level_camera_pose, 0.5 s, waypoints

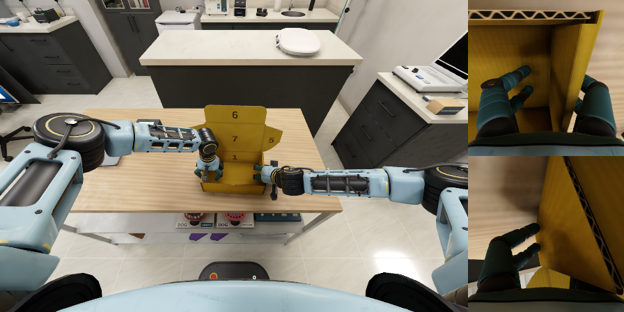R 118 581 372, -26 72 64, -97 -20 -16, 11, tips 18 -16 128, 19 11 126, -19 10 127, -19 -17 128. L -106 600 367, -7 100 5, -100 -7 6, 44, tips 19 30 131, 19 -30 131, -19 -30 131, -19 30 131. Base. Head 0 52. Camera 621, 0 79 61, 100 0 0
R530645343474572564403480484011t500500500i500500500m500500500r500500500 L474650342493600505400493506044t500500500i500500500m500500500r500500500 B500500500 E500500

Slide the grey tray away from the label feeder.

R530626341490590542401490500046t500485503i500520503m500522503r500485503 L469628340500600500400500495024t500490500i500509500m500508500r500492500
